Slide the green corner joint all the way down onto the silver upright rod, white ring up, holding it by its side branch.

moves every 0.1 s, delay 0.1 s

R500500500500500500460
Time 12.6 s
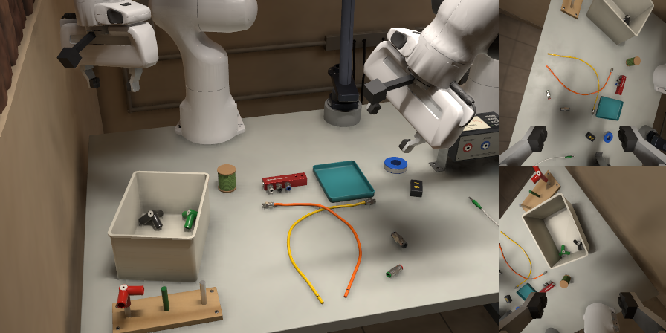C533 R441617490505598481412514546080e475531607 L560622456458590510455470584080e680566518

R505505497501499500460 L507500502500499500500
R512512492503496500460 L519499504500497500500
R520520486506494501463 L531499505500495500500
R526525482507492501500 L540499508500493500500
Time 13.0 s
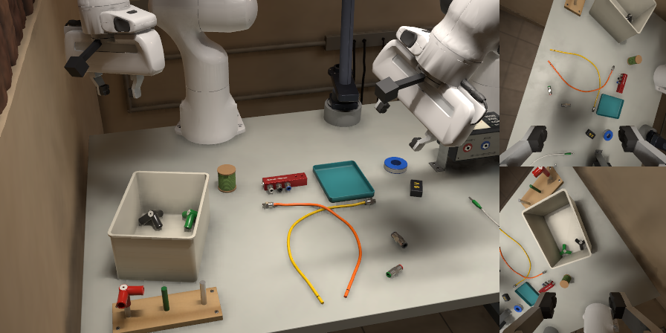C533 R444621488506599485411512543052e474530604 L566621457458590508452470582080e684565520

R529529480508491501500 L545499509500493500500
R530530480508491501500 L547499510501493500500
R531530479508490501500 L547499510501492500500
R530530479508490500500 L548499509501492500500
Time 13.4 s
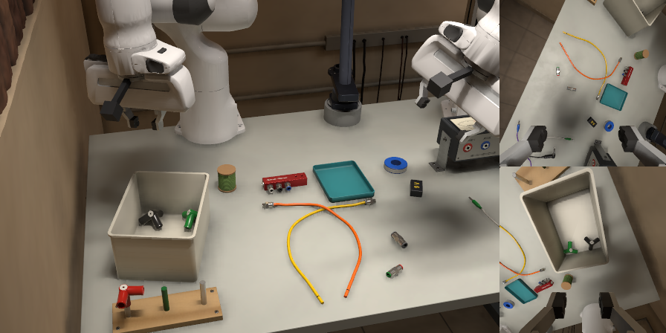C533 R457634479506600499405506532037e472527586 L586621461457590503443470576080e698562532

R530530479508491500500 L548499509501493500500
R530530479508491501500 L548499510501493500500
R529529480507491501500 L545499510501493500500
R527527482507491500500 L542499508501493500500
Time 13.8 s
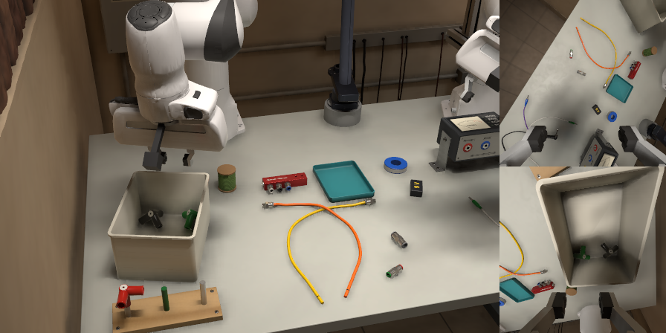C533 R470647469504599513402501518037e474529564 L607620465457590498434470569080e712561547

R521521485506493500500 L535499507500495500500
R516515489504495500500 L525499505500497500500
R509508494 L514500503501498500500
R503503498
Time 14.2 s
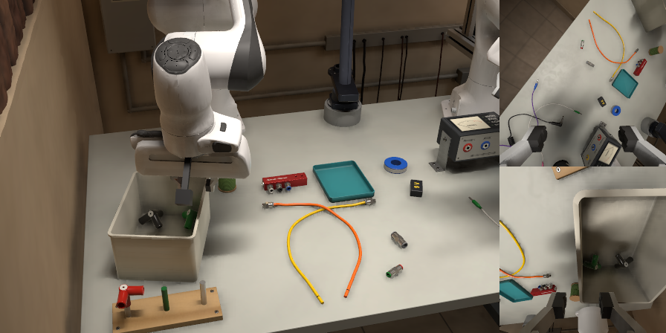C533 R479656463502598521400500508037e478534549 L620620468457590494429470564080e720563560

R500500499500500500500 L501500500
hold
hold
R499506500 L500500500
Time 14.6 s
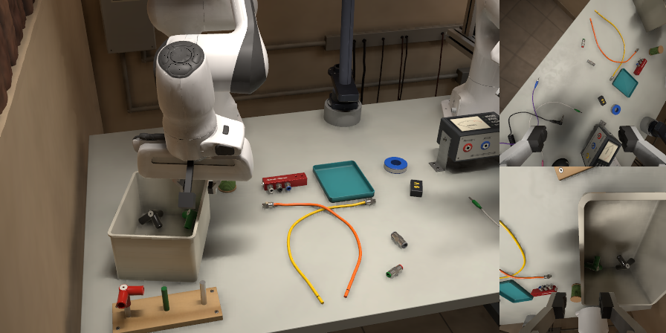C533 R480656463502598521400500508037e478535548 L621620468457590495429470564080e721564561

R500516500
R500524500
R500527499
R500524499
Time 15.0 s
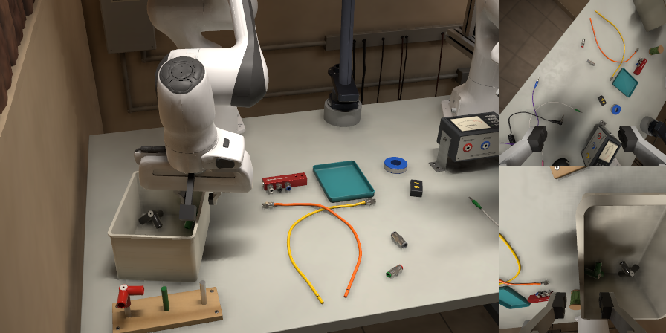C533 R479664463502598521400500508037e478537544 L621620468457590495429470564080e721564561

R501519500
R501512499
hold
hold
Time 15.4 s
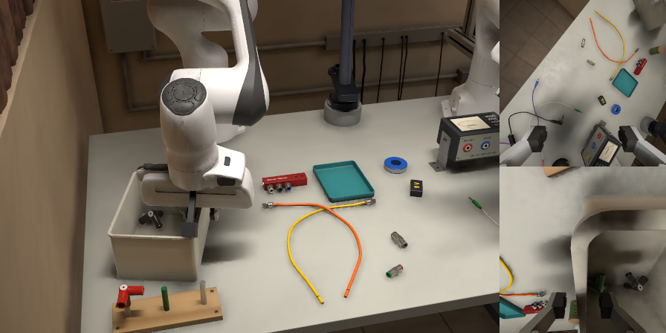C533 R480672463502598521400500508037e479540538 L621620468457590495429470564080e721564561

R499499500499500500464
hold
R500500500
hold
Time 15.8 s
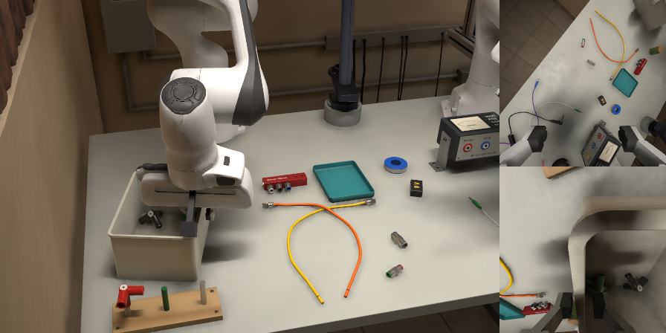C533 R479671463502598521400500508015e479540538 L621620468457590495429470564080e721564561

hold
hold
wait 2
R500490500
R500480500
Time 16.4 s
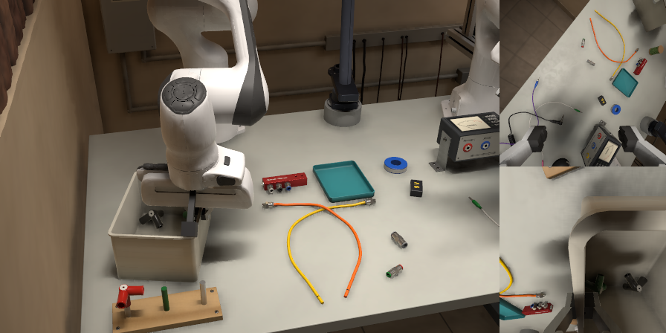C533 R480671463502598521400500508003e479540538 L621620468457590495429470564080e721564561

R500477499
R500482500
R500490500
hold
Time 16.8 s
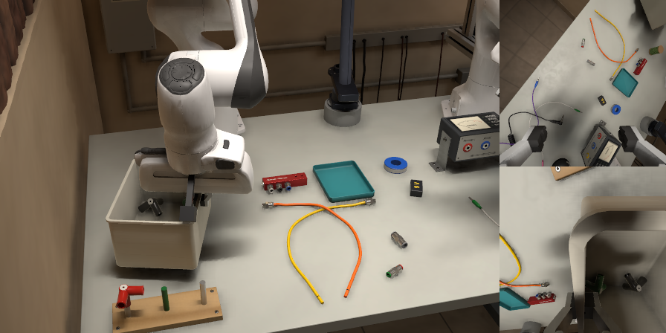C533 R480663463502598520400501508003e478537544 L621620468457590495429470564080e721564561

hold
hold
R506497497497504502500
R514496494494508502500
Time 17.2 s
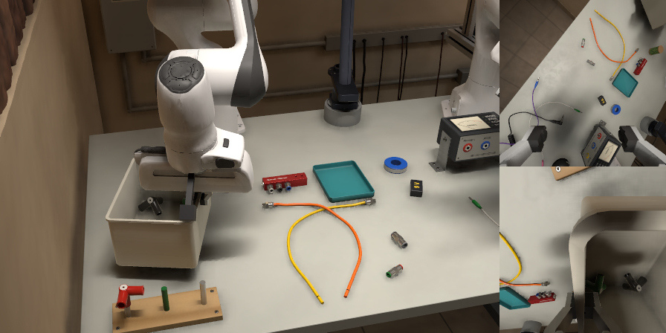C533 R480663463502598520400500509003e478536544 L621620468457590495429470564080e721564561

R520494492490510502500
R522494491488512503500
R525494489488513504500
R526496490489513504500
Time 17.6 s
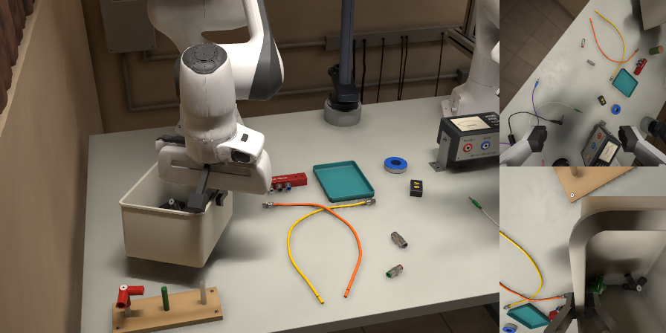C533 R489660459501600504404500527003e480535547 L621620468457590495429470564080e721564561

R526495490488513505500
R525494490488513506500
R525493489489513506500
R526492489489512506500
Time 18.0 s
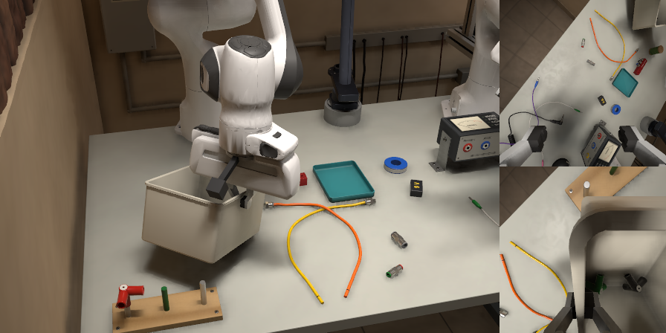C533 R500658454492599487412499547003e484535548 L621620468457590495429470564080e721564561

R527491490489512507500
R527491491489512508500
R527492491489512509500
R527493491489512510500
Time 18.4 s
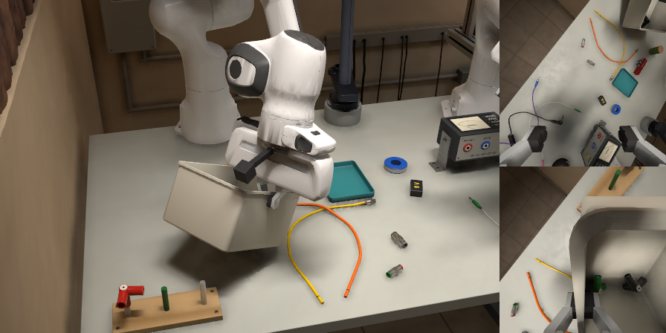C533 R512655449477594473423500564003e490536548 L621620468457590495429470564080e721564561

R528494491489511511500
R529496492490509512500
R530497493489507513500
R531499494489506513500e532514497
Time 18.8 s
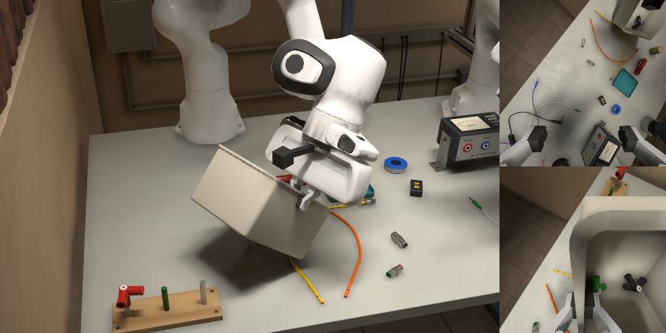C533 R525653445457583464435500576003e499539546 L621620468457590495429470564080e721564561

R530500496489503514500
R528501497488501516500
R525503498488500516500
R521505499488500515500
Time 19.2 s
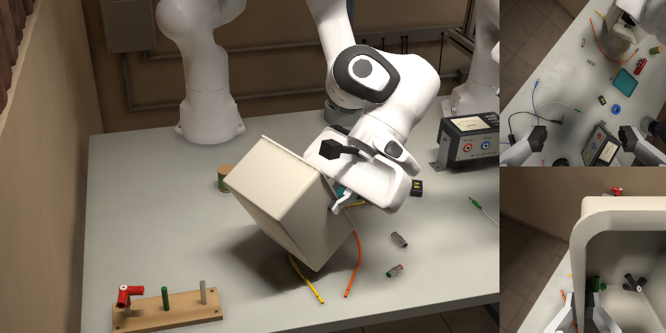C533 R538653443440564452438500579003e513546545 L621620468457590495429470564080e721564561

R515505500487501514500
R510507501486501513500
R505509502485501512500
R501509502485501511500
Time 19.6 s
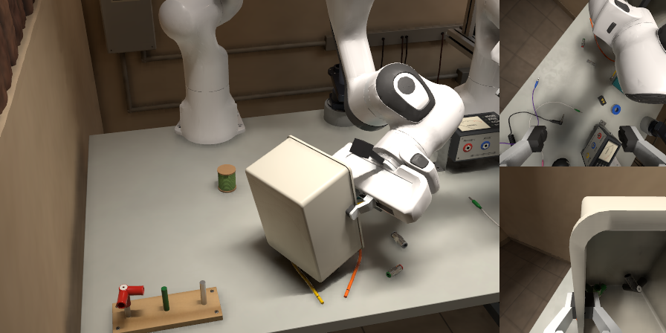C533 R544655443429540442439506579003e525555545 L621620468457590495429470564080e721564561

R500505502485501511500
R501500503486500510500
R502497503490500508500
R501496501493500506500
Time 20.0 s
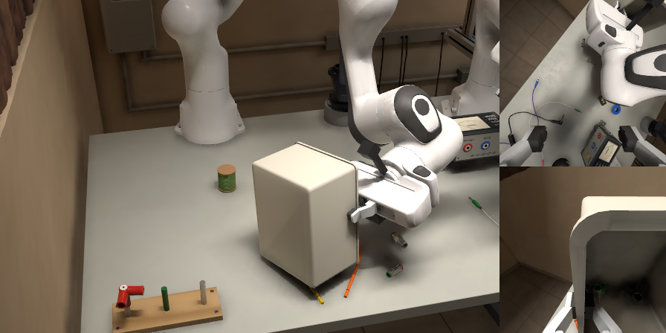C533 R544657444425516436438515577003e534563546 L621620468457590495429470564080e721564561

hold
hold
hold
R502501503498500504500
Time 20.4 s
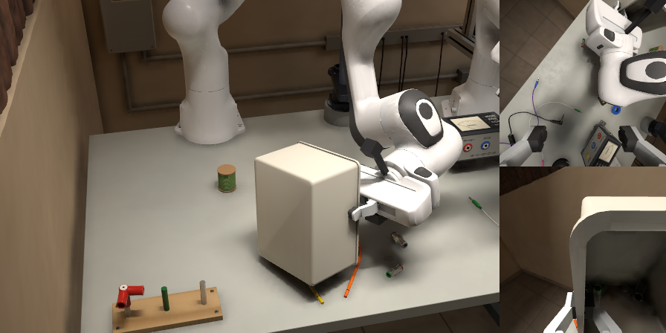C533 R545656444424511436438516576003e536566547 L621620468457590495429470564080e721564561

R504502505496500507500
R507504506495500508500
R506503505495501508500
R506502505496500506500
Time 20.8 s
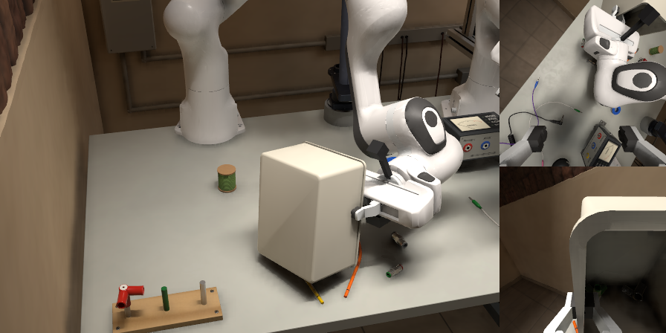C533 R547657446423500436437515576003e539570548 L621620468457590495429470564080e721564561

R504501503497500505500
R502500501498500503500
hold
R500500500
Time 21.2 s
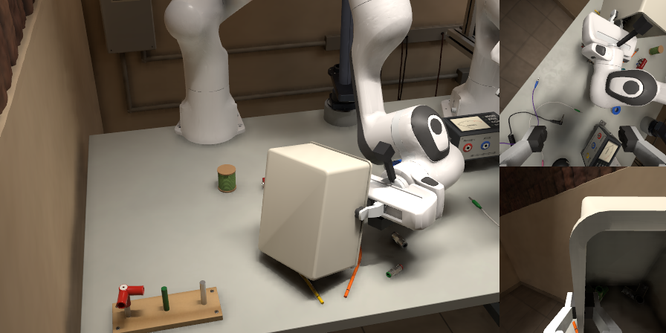C533 R548658447423494436436515575003e542574549 L621620468457590495429470564080e721564561

hold
hold
hold
hold
